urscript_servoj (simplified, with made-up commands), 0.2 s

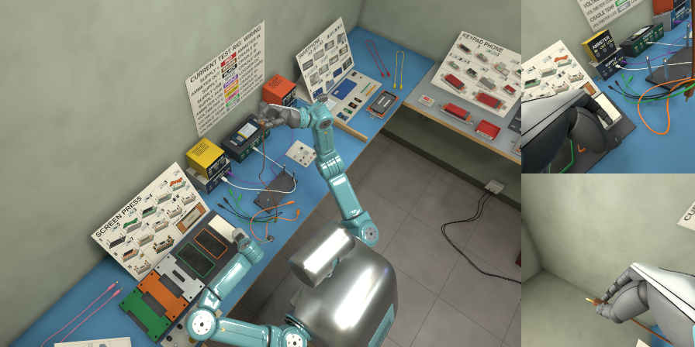R joints 143 18 -26 59 -92 59 -76, 515 -89 712, -14 92 38, 99 16 0, 1, tips 16 35 124, 16 57 126, 6 45 62. L joints 133 34 -91 126 -105 75 -88, 511 37 96, -3 -20 -98, -99 15 0, 11, tips 15 -28 124, 15 -66 125, 6 -44 74. Torso joints 87. Base. Camera 120 415 1474, 34 -41 -85, -78 -62 -1
right: servoj([2.4916, 0.3147, -0.4603, 1.0382, -1.5979, 1.0320, -1.3178])
right: rq_move(253)
right: set_thumb([0.016, 0.035, 0.124])
right: set_index([0.016, 0.057, 0.126])
right: set_middle([0.006, 0.045, 0.062])
left: servoj([2.3213, 0.5962, -1.5832, 2.1989, -1.8392, 1.3141, -1.5306])
left: rq_move(225)
left: set_thumb([0.015, -0.028, 0.124])
left: set_index([0.015, -0.066, 0.125])
left: set_middle([0.006, -0.044, 0.074])
set_torso([0.087])
set_base([0.000, 0.000, 0.0000])

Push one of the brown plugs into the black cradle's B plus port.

right: rq_move(255)
right: set_thumb([0.017, 0.042, 0.122])
right: set_index([0.017, 0.049, 0.123])
left: servoj([2.3146, 0.6007, -1.5555, 2.1965, -1.8210, 1.2872, -1.5245])
left: set_thumb([0.014, -0.028, 0.124])
left: set_index([0.015, -0.065, 0.125])
left: set_middle([0.006, -0.043, 0.074])
set_base([0.000, 0.000, 0.0001])
